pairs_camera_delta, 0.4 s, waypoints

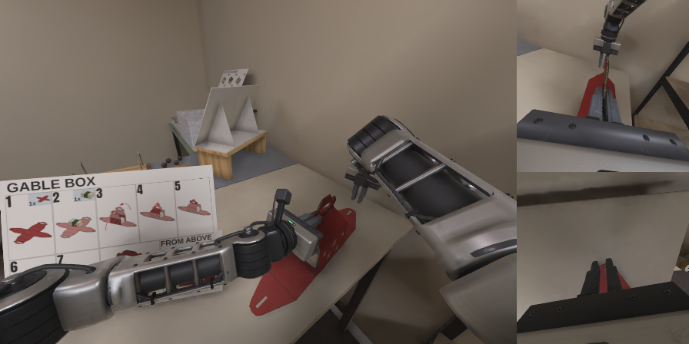R 374 99 653, 0 88 48, 66 36 -66, 12. L 141 115 429, 73 -10 68, 66 37 -66, 5. Base. Head -22 29. Camera 448, 0 -88 -48

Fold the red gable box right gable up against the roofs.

R: position x=+0 y=+1 z=+1 rotation rx=+0.3 ry=-0.1 rz=+0.3 | L: position x=-1 y=+9 z=+7 rotation rx=-1.1 ry=-0.3 rz=+0.5 grip=-5 | base forward=+0 left=+0 turn_left=+0.0
